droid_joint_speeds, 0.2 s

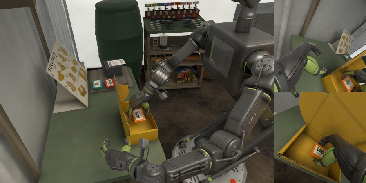R joints 51 2 -57 94 13 -99 58, 507 53 850, 0 0 -100, 100 3 0, 50, tips 15 14 124, 24 78 125, 6 78 125, -11 43 56, -22 42 51. L joints 46 27 -5 52 93 -73 3, 630 233 913, -10 -94 -34, -99 11 0, 50, tips 15 -15 124, 24 -79 125, 7 -79 125, -10 -40 66, -21 -39 60. Torso joints 361. Base. Camera 639 728 1504, -15 -79 -59, -98 22 -3

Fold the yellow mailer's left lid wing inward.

[-0.20, 0.03, -0.14, -0.22, -0.15, 0.36, 0.07, 0.64, 0.000, 0.000, 0.000, 0.000, 0.000, 0.000, 0.000, 0.000, 0.000, 0.000, 0.000, 0.000, 0.000, 0.000, 0.000, 0.00, 0.00, 0.00, 0.00, 0.00, 0.00, 0.00, 0.48, 0.000, 0.000, 0.000, 0.000, 0.000, 0.000, 0.000, 0.000, 0.000, 0.000, 0.000, 0.000, 0.000, 0.000, 0.000, -0.001, 0.000, 0.000, 0.00]
